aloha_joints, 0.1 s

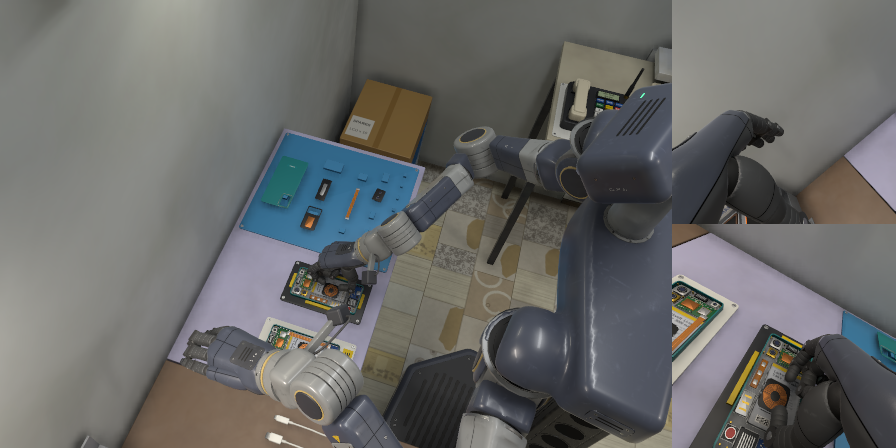R joints 21 51 -93 96 19 -68 76, 455 60 839, -3 21 -98, 99 17 0, 16, tips 17 25 107, 17 68 108, 6 43 74, -10 40 66, -22 39 59. L joints 92 85 -57 110 82 -73 17, 453 390 1157, 26 0 -97, -97 0 -26, 96, tips 15 12 123, 21 -106 124, 4 -106 125, -12 -107 122, -28 -104 102. Torso joints 585. Base. Camera 195 613 2029, 23 -50 -84, -88 -48 4
[1.602, 1.488, -0.993, 1.928, 1.426, -1.271, 0.298, 1.00, 0.015, 0.012, 0.123, 0.021, -0.106, 0.124, 0.004, -0.106, 0.125, -0.012, -0.107, 0.122, -0.028, -0.104, 0.102, 0.364, 0.886, -1.617, 1.678, 0.337, -1.187, 1.323, 0.17, 0.017, 0.025, 0.107, 0.017, 0.068, 0.108, 0.006, 0.043, 0.074, -0.010, 0.040, 0.066, -0.022, 0.039, 0.059, 0.585, 0.000, 0.000, 0.000]

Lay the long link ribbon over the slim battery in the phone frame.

[1.600, 1.492, -0.990, 1.927, 1.429, -1.274, 0.300, 1.00, 0.015, 0.012, 0.123, 0.021, -0.106, 0.124, 0.004, -0.106, 0.125, -0.012, -0.107, 0.122, -0.028, -0.104, 0.102, 0.466, 0.936, -1.624, 1.746, 0.414, -1.199, 1.264, 0.17, 0.017, 0.025, 0.106, 0.017, 0.066, 0.108, 0.006, 0.043, 0.075, -0.011, 0.040, 0.066, -0.021, 0.039, 0.059, 0.584, 0.000, 0.000, 0.000]
